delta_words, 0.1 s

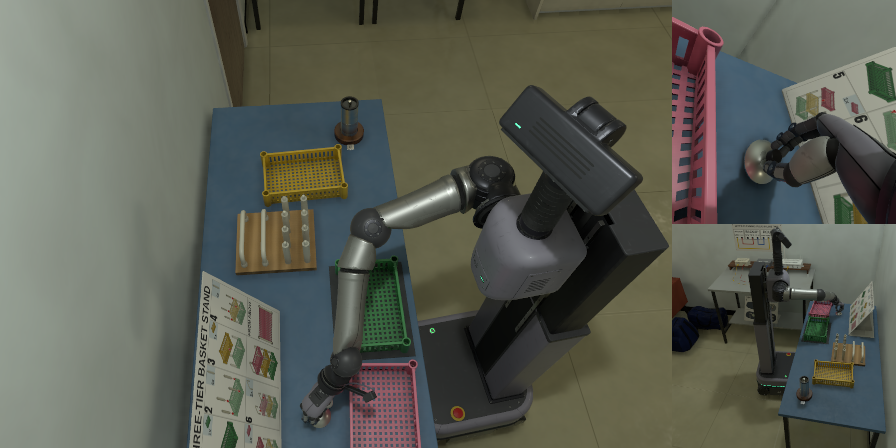R -49 1299 284, 0 100 0, -75 0 -66, 14, tips 12 23 104, 20 50 105, 5 50 105, -8 34 56. Base. Camera 1336, 0 84 54, 100 1 0

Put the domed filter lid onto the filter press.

R right 0 close 14t501512497i499496498m500495498r500500497 B500500500
